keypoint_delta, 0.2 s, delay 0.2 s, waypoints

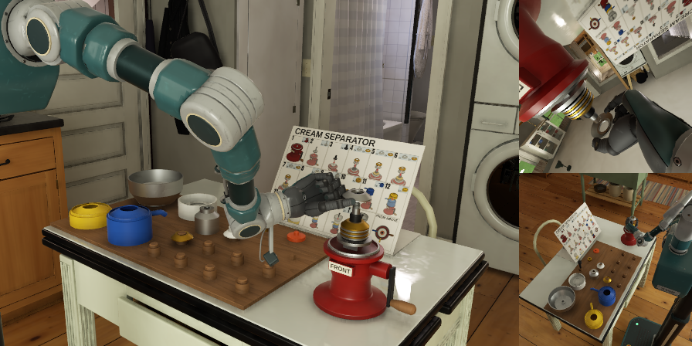R 194 326 989, 89 -26 -37, 39 0 92, 35, tips 15 11 125, 15 79 125, 7 43 68, -10 41 60, -22 41 55. Camera 1329, 0 27 96, 100 -2 0

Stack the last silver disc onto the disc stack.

R500534502506500513495499487t500505500i500495500m500500500r500500500l500499500
